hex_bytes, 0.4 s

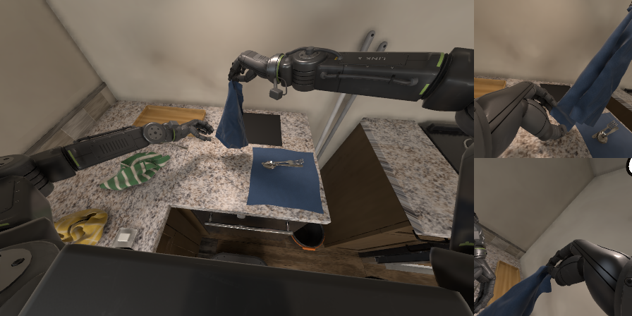R -6 245 456, -54 76 35, -64 -65 42, 0, tips 15 45 100, 19 50 106, 2 43 104, -10 41 103, -24 42 92. L -106 451 436, 84 54 -9, -10 -1 -99, 36, tips 13 -15 104, 17 -63 105, 3 -64 105, -10 -64 102, -24 -66 92. Base. Head 6 54. Camera 1542, 0 81 58, 100 0 0

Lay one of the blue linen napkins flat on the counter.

800800800800800800FFF8008008008008008008008008008008008008008008008BB8209568008008008F4800800800800800800800800800800800800800800800800800800800800
